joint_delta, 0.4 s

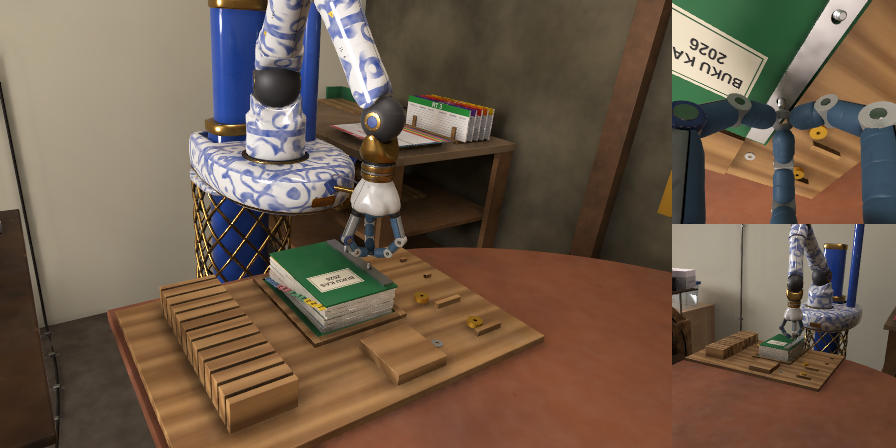R joints 20 35 24 120 -27 30 -66, 453 5 114, 0 0 -100, 0 100 0, 14, tips 0 -16 132, 12 7 133, -13 7 133. Torso joints 549. Base. Camera 1111 -516 524, -77 51 -39, 53 84 6

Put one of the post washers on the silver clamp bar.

R488520483500486479511486t500503498i495497497m505497497 B500500500
